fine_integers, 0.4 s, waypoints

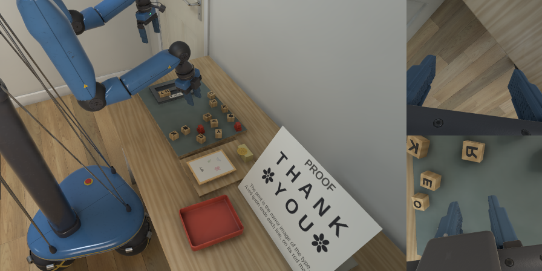R 486 -309 96, 24 -3 -97, -96 -16 -23, 37. L 612 143 160, 9 -4 -100, -93 -35 -7, 94. Camera -132 -1029 817, 49 52 -70, 73 -68 0
48602,-30916,9605,-22753,19489,-3029,3664,61195,14291,15953,-25675,17752,-1525,9400

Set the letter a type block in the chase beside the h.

49234,-40372,8811,-16483,25691,-264,3664,61194,14267,15939,-25676,17744,-1512,9400
